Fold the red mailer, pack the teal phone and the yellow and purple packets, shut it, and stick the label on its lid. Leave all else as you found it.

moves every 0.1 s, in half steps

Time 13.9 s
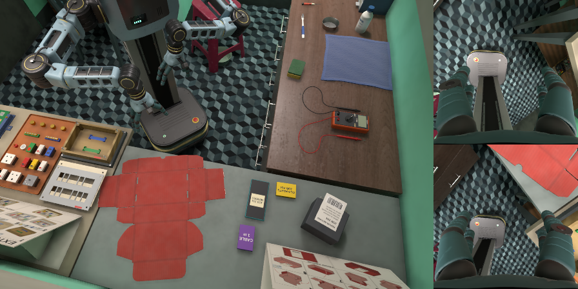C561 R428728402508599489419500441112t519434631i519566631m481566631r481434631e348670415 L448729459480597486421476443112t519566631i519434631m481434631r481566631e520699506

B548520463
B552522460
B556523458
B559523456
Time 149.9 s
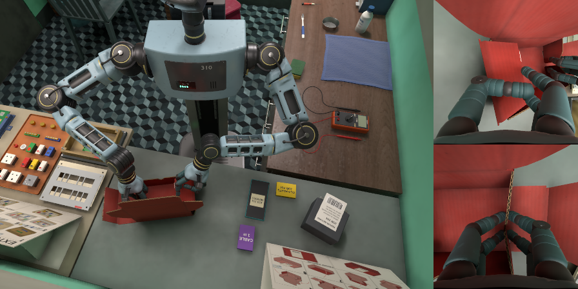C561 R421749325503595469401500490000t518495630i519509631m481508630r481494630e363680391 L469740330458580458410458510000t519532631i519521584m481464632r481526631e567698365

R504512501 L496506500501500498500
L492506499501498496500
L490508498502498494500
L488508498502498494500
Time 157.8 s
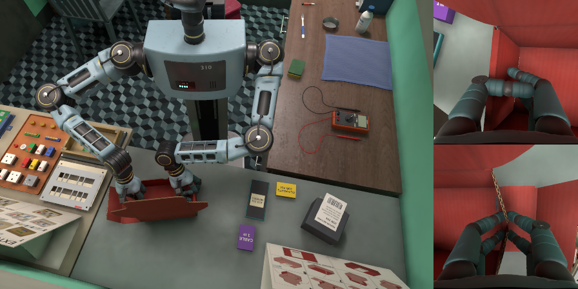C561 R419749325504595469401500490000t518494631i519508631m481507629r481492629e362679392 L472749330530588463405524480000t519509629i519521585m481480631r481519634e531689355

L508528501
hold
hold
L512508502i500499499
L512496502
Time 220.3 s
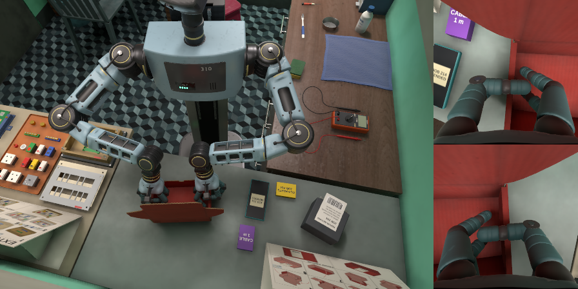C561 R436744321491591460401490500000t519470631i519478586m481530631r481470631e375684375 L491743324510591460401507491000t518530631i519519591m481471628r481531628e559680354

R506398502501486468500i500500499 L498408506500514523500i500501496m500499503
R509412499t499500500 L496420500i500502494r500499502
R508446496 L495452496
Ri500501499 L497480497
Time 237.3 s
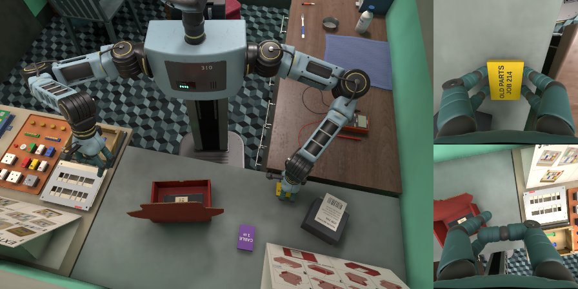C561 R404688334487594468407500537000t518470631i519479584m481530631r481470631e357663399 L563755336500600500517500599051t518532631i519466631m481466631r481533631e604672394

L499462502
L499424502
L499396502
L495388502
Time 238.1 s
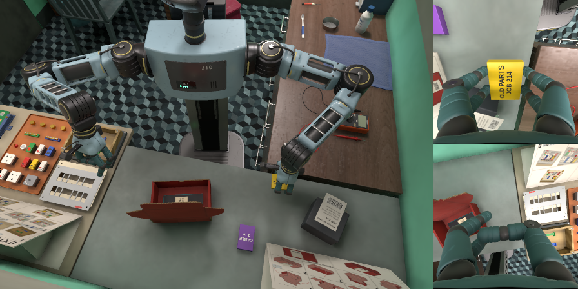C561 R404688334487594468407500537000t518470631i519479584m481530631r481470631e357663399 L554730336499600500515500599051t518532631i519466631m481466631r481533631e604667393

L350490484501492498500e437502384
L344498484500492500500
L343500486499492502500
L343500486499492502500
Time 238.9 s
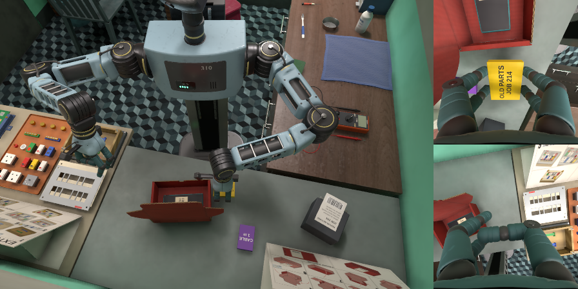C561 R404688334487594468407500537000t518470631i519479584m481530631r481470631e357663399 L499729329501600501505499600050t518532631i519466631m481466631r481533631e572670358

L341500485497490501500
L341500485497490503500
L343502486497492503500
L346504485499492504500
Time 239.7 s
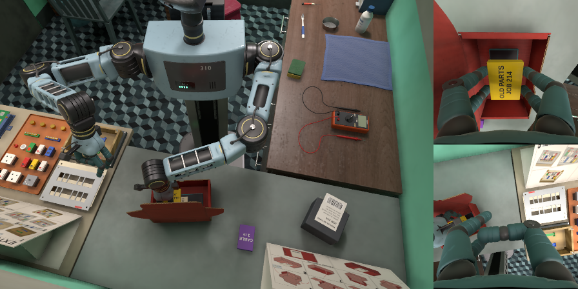C561 R403688334487594468407500537000t518470631i519479584m481530631r481470631e357663399 L453736324501600501497499600050t518532631i519466631m481466631r481533631e524673352

L485578499
L498568499
L503556499
L502546501
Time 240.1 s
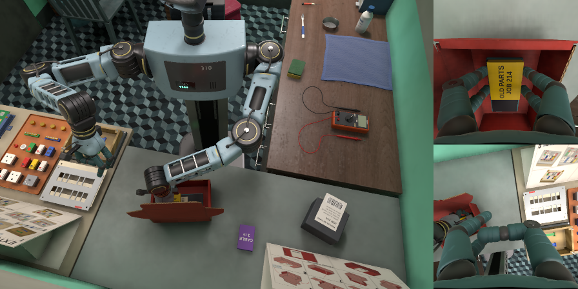C561 R404688334487594468407500537000t518470631i519479584m481530631r481470631e357663399 L452748323500600500496500600050t518532631i519466631m481466631r481533631e521679354

L502530501
L503516503
L504504501
hold
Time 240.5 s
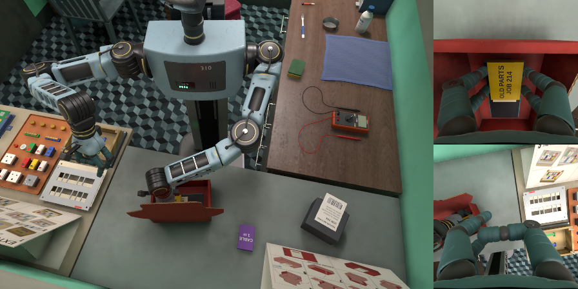C561 R404688334487594468407500537000t518470631i519479584m481530631r481470631e357663399 L452751323500600500496500600050t518532631i519466631m481466631r481533631e520681355

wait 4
L504498501
hold
L504498501
hold
hold
Lt500497500i500505500m500505500r500496500
Lt500501500i500501500m500501500r500501500
Lt500502500i500498500m500498500r500502500
Lt500504500i500496500m500496500r500504500
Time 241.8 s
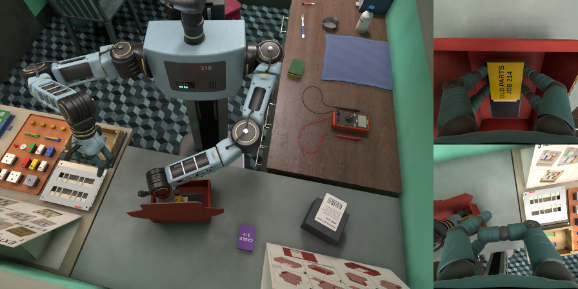C561 R404688334487594468407500537000t518470631i519479584m481530631r481470631e357663399 L452751323500600500496500600052t518534631i519465631m481466631r481534631e521681355

Lt500506500i500494500m500494500r500505500
Li500496500
Lt500503500i500498500m500498500
hold
hold
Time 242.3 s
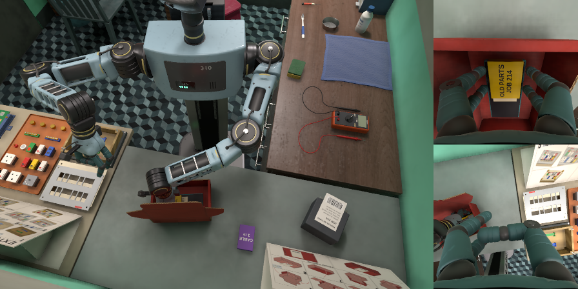C561 R404688334487594468407500537000t518470631i519479584m481530631r481470631e357663399 L452751323500600500496500600063t518540631i519460631m481460631r481539631e521681355

hold
L503460503
L504420501
L510390502500498500500
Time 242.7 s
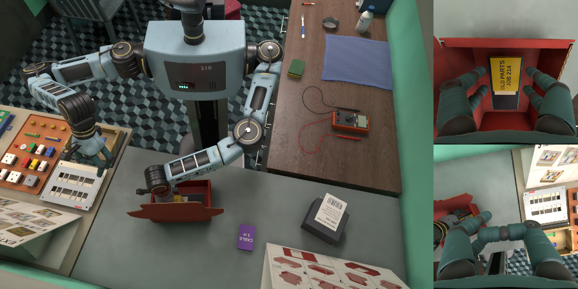C561 R404688334487594468407500537000t518470631i519479584m481530631r481470631e357663399 L452743323499600500496500600063t518540631i519460631m481460631r481539631e522678354

L522386504501496498500
L564410507501490498500
L609442511500482500500
L646472514500476500500
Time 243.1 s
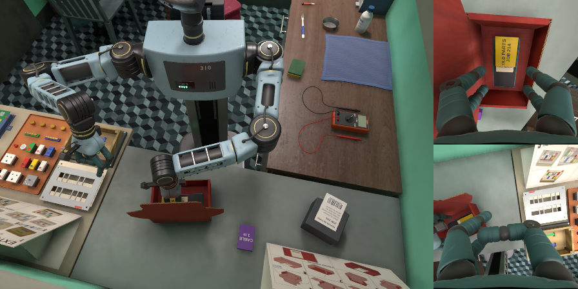C561 R403688334488594468407500537000t518470631i519479584m481530631r481470631e357663399 L463729324499600499490501599063t518540631i519460631m481460631r481539631e533671351

L663488516502472501500
L669496517503470499500
L669500517503470499500
L668502518503470497500
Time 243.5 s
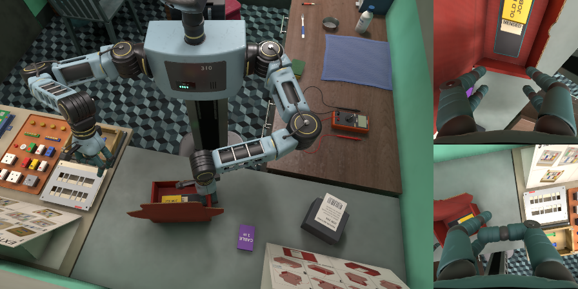C561 R404688334488594468407500537000t518470631i519479584m481530631r481470631e357663399 L491728326499600499473501596063t518540631i519460631m481460631r481539631e560670353

L669502517503470497500
L668502508503468497500
L661502492503464499500
L630502449503458499500
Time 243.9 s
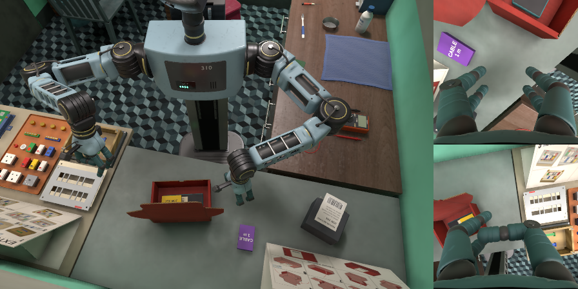C561 R404688334487594468407500537000t518470631i519479584m481530631r481470631e357663399 L518728326499600500455500589063t518540631i519460631m481460631r481539631e582670364

L594502403503450499500
L555500365501448498500
L526502345501446498500
L506508348499436497500
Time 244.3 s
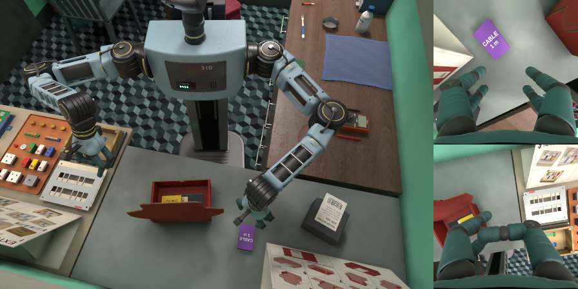C561 R404688334487594468407500537000t518470631i519479584m481530631r481470631e357663399 L527728304499600502431498572063t518540631i519460631m481460631r481539631e580670363

L491518366499422497500
L475534418496406499500
L463546467496402499500e441516476
L469538497496426499500
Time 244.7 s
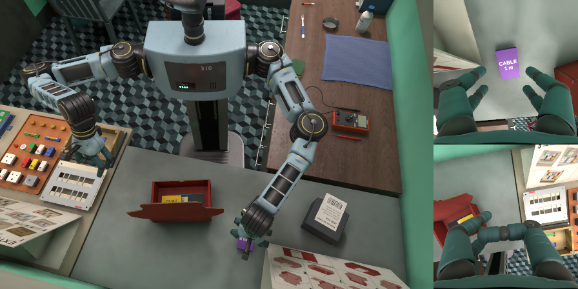C561 R404688334487594468407500537000t518470631i519479584m481530631r481470631e357663399 L523734291499600501404499528063t518540631i519460631m481460631r481539631e565672355

hold
L494508504
hold
hold
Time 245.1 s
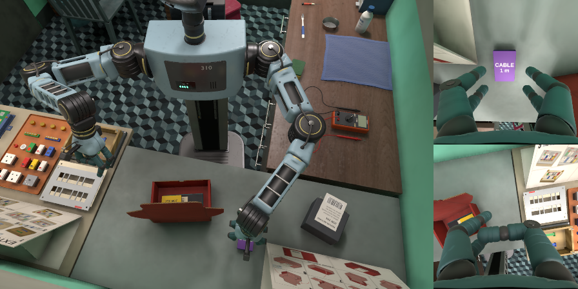C561 R404688334487594468407500537000t518470631i519479584m481530631r481470631e357662399 L521736291500600500401500517063t518540631i519460631m481460631r481539631e564673354

hold
hold
L505532504t500504500i500496500m500496500r500504500
L507564505500498500500
L507582505
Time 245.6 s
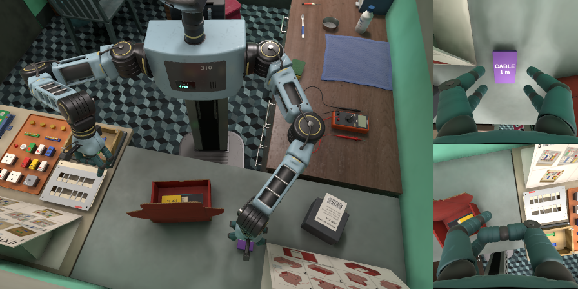C561 R404688334487594468407500537000t518470631i519479584m481530631r481470631e357662399 L522740291500600500401500517069t518543631i519458631m481458631r481542631e564675355

L504578506
L502566505
L503554503
L503536503
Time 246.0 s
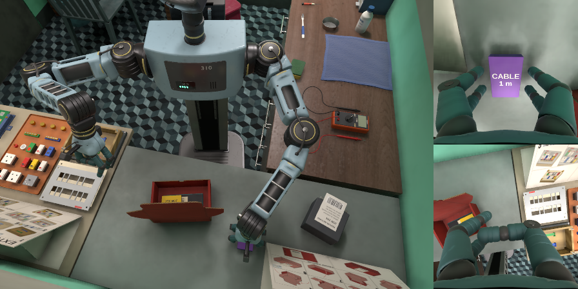C561 R404688334487594468407500537000t518470631i519479584m481530631r481470631e357662399 L522753291500600501401500516071t518544631i519457631m481457631r481543631e561680355

hold
hold
hold
hold
Lt500495500i500505500m500505500r500495500
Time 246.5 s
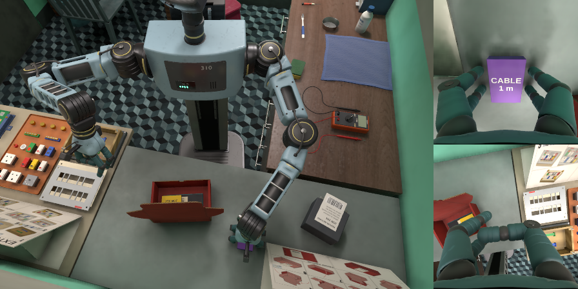C561 R404688334487594468407500537000t518470631i519479584m481530631r481470631e357662399 L522755291500600500401500516071t518543631i519457631m481457631r481543631e561681355

hold
Lt500495500i500505500m500505500r500495500
Lt500495500i500505500m500505500r500495500
Lt500495500i500505500m500505500r500495500
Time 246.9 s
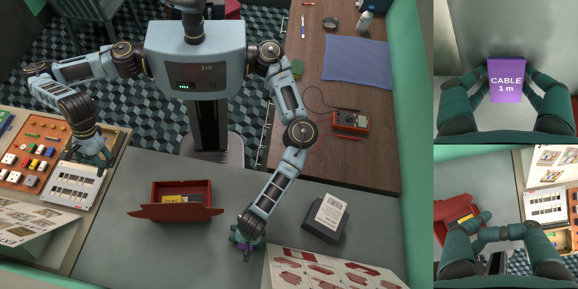C561 R404688334487594468407500537000t518470631i519479584m481530631r481470631e357662399 L522755291500600500401500516058t518537631i519463631m481463631r481537631e561681355

Lt500495500i500505500m500505500r500495500
Lt500495500i500505500m500505500r500495500
Lt500499500i500501500m500505500r500495500
Lt500497499i500505499
Lt500494499i500510499m500509499r500492499
hold
Li500509499r500492499
Li500508499
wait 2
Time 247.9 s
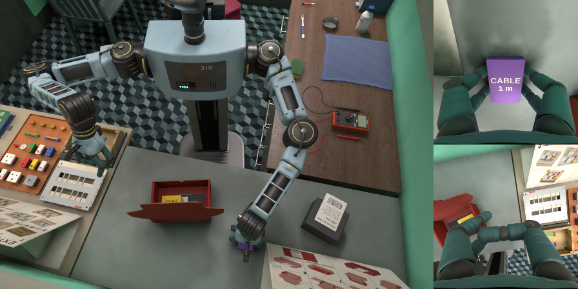C561 R404688334487594468407500537000t518470631i519479584m481530631r481470631e357662399 L522755291500600500401500516051t518533631i519466631m481467631r481533631e561681355

L501460503
L501422503
L501392503
L504384501500506500500
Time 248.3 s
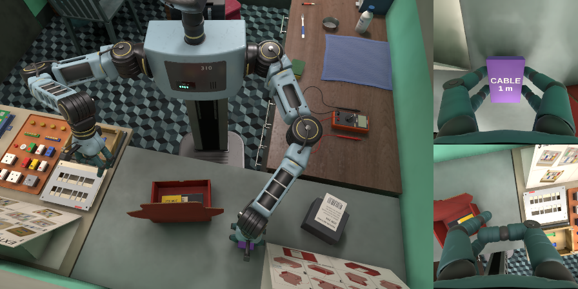C561 R404688334487594468407500537000t518470631i519479584m481530631r481470631e357662399 L522745291500600500401500516051t518533631i519466631m481467631r481533631e564677355

L514392492500528500500
L525410490500554500500
L530442516500578500500
L529472554500590500500
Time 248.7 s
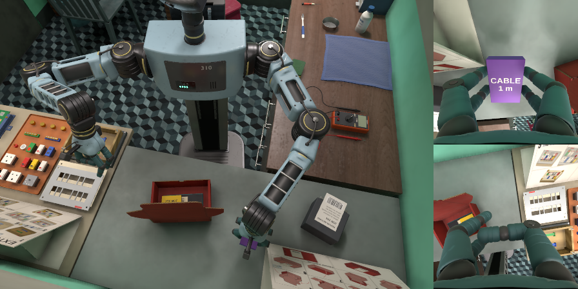C561 R404688334487594468407500537000t518470631i519479584m481530631r481470631e357662399 L525729291500600500409500541051t518533631i519466631m481467631r481533631e567670355

L520490601500584500500
L506498637502572501500
L494500658502560501500
L479500659503556499500
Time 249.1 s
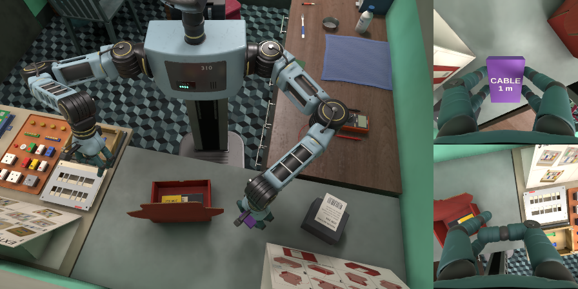C561 R404688334487594468407500537000t518470631i519479584m481530631r481470631e357662400 L527728310500600499436501577051t518533631i519466631m481467631r481533631e582669364

L439502629503554499500
L398502590503554499500e469502475
L361504546504550501500e421502443
L345504514504546501500e387504430
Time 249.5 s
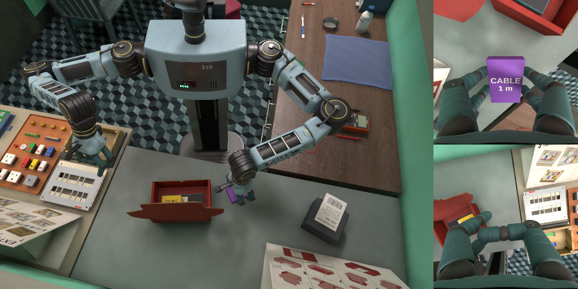C561 R404688334487594468407500537000t518470631i519479584m481530631r481470631e357662399 L516728326500600499459501591051t518533631i519466631m481467631r481533631e580670363

L337504496502542501500e368504431
L339506491500540500500
L348516490499536502500
L367532491499532502500
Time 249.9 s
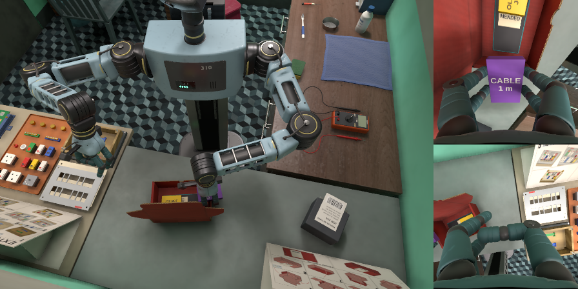C561 R404688334487594468407500537000t518470631i519479584m481530631r481470631e357662399 L486730325501600501486500599051t518533631i519466631m481467631r481533631e557670352

L406558495499522504500
L446578497499514504500
L478580500
L495572502
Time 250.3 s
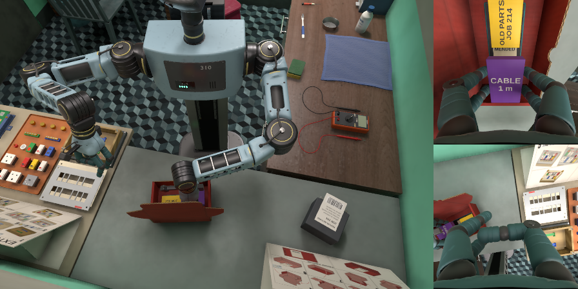C561 R404688334487594468407500537000t518470631i519479584m481530631r481470631e357662399 L474741324500600501496499600051t518533631i519466631m481467631r481533631e545676351

L501560503
L501548503
L502532501
hold
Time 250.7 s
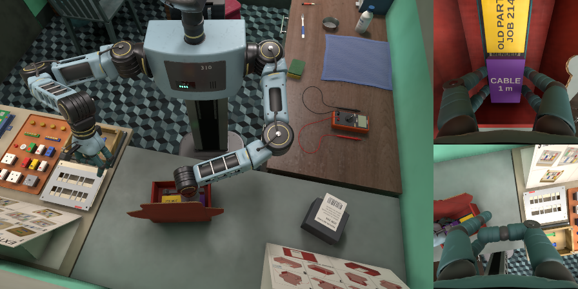C561 R404688334487594468407500537000t518470631i519479584m481530631r481470631e357662399 L473749324500600501497499600051t518533631i519466631m481467631r481533631e544680352

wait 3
Lt500498500i500504500m500504500r500496500
Lt500499500i500499500m500499500r500499500
Lt500502500i500498500m500498500r500502500
Lt500504500i500496500m500496500r500504500
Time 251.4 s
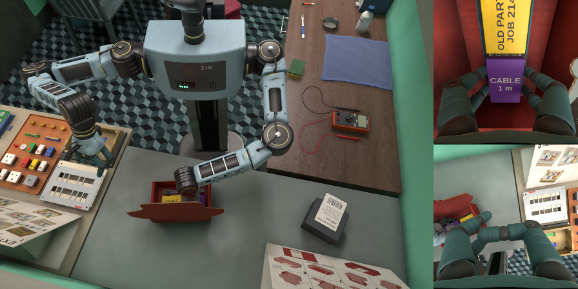C561 R404688334487594468407500537000t518470631i519479584m481530631r481470631e357662399 L473751324500600500496500600054t518534631i519464631m481464631r481535631e544680352

Lt500506500i500495500m500495500r500506500
Lt500505500i500496500
hold
Lt500501500m500499500
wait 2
Rt500503500i500503510m500497500r500503500
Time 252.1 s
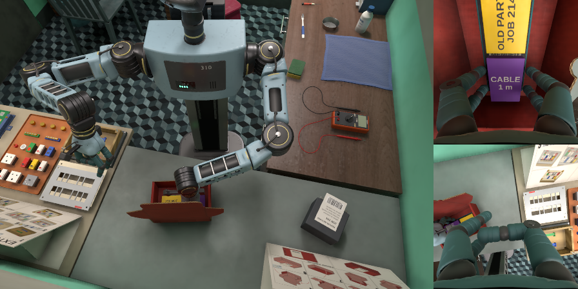C561 R404688334487594468407500537000t518470631i519479584m481530631r481470631e357662399 L473751324500600500496500600063t518540631i519460631m481460631r481540631e544680352

Ri500506513
Ri500507513
Ri500508512
Ri500509512
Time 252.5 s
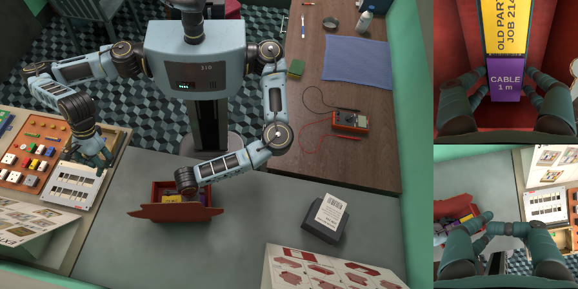C561 R404688334487594468407500537000t518473631i519485597m481527631r481473631e357662399 L473751324500600500496500600063t518540631i519460631m481460631r481540631e544680352

Ri500510511
Ri500511511
Ri500512510
Ri500513509
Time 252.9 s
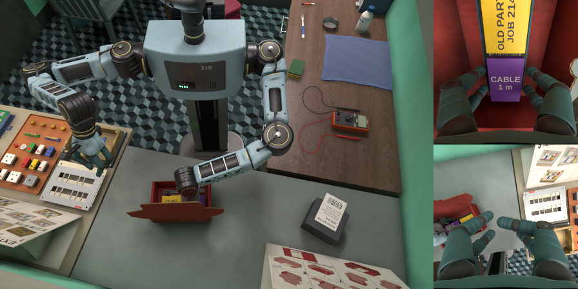C561 R404688334487594468407500537009t518473631i519498612m481527631r481473631e357662399 L473751324500600500496500600063t518540631i519460631m481460631r481540631e544680352

Ri500514508
Ri500512507
Ri500509506
Ri500506505
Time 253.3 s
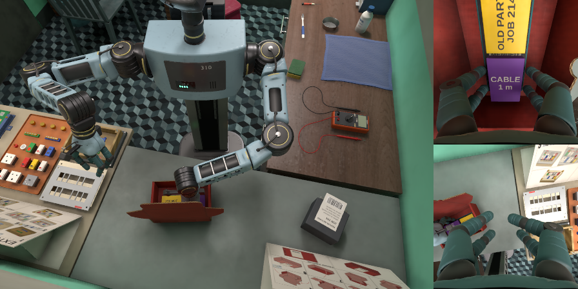C561 R404688334487594468407500537023t518473631i519512621m481527631r481473631e357662399 L473751324500600500496500600063t518540631i519460631m481460631r481540631e544680352

Ri500505504
R494484483503502499500t500502500i500510509m500498500r500502500 L501480503
R478456445503504497500t500506498i500504506m500492498r500508498 L501446503
R470442403505508491500t500503499i500505504m500496499r500503499e530486432 L504414501498496499500
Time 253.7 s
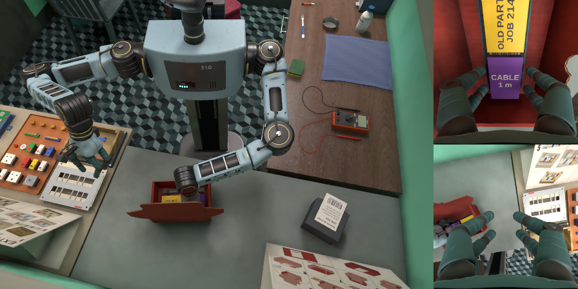C561 R402686331488594469407500538029t518475631i519520629m481525631r481475630e358662397 L473747324499600500496500600063t518540631i519460631m481460631r481540631e544679351

R478452372509512486500t500499500i500505502m500501500r500499500e549482405 L506396500497488501500
R488470355513516483500t500498501m500503501r500497501 L515404501493468506500
R499486348513518482500 L525426503487440512500
R511494350515524476500 L533452502483418517500
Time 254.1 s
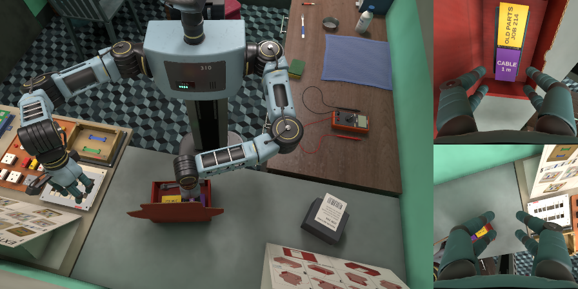C561 R399680307495597478411506545033t518475631i519524631m481525631r481475631e368659380 L475732324497600496480503598063t518540631i519460631m481460631r481540631e549672351

R524498362520530469500 L535472503480406518500
R541500396528540459500 L537484503480404520500
R563500447535550447500 L535492504480402520500
R582500497542558439500 L535496504479400522500
